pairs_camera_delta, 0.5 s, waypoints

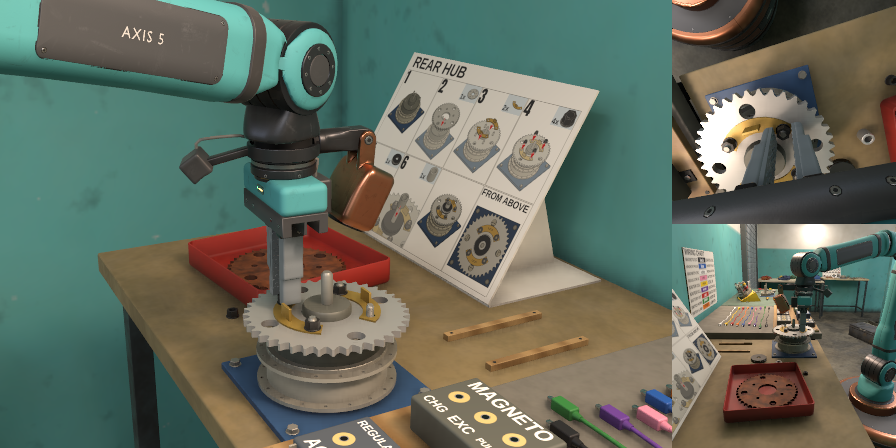R -52 64 849, -1 95 32, -42 -29 86, 18. Base. Camera 438, 0 -95 -32

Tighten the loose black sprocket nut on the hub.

position x=+0 y=+0 z=-1 rotation rx=+0.6 ry=-68.0 rz=-22.6 | base forward=+0 left=+0 turn_left=+0.0
